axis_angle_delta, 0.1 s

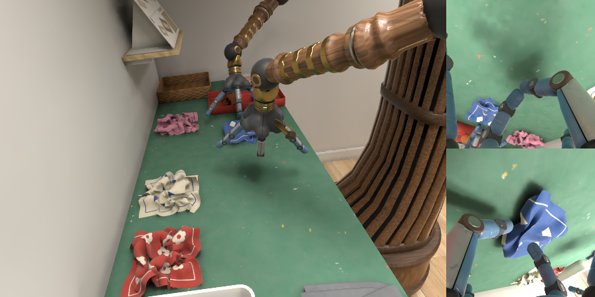R 603 -193 54, 2 50 -87, 3 86 50, 41, tips 0 -30 179, 146 0 157, 0 30 179, -146 0 158. L 578 233 120, 4 -26 -97, 22 94 -24, 0, tips 0 12 172, 138 0 165, 0 -6 169, -135 0 167. Base. Camera 706 1048 644, -1 -85 -52, -99 7 -10

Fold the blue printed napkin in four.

right position: -0.3 -0.8 1.4; rotation: -0.59 0.11 -0.80 2.5; gripper: 4.0; thumb: 0.0 0.0 0.0; index: 0.0 0.0 0.0; middle: 0.0 0.0 0.0; ring: -0.1 0.0 -0.1
left position: 0.0 -3.2 -0.7; rotation: 0.46 0.27 0.84 4.7; gripper: 2.7; thumb: 0.0 1.2 0.7; index: 0.5 0.0 -0.4; middle: 0.0 -1.7 1.0; ring: -1.2 0.0 -1.1
